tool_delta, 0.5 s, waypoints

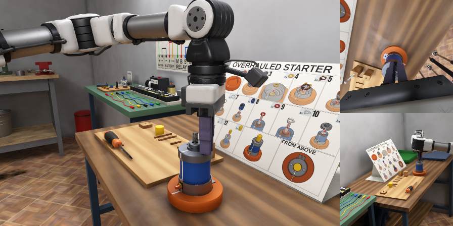R 67 174 415, 1 100 -1, -37 -1 -93, 8. Camera 298, 0 25 97, 100 2 0

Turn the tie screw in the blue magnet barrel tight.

R496505500500500631492
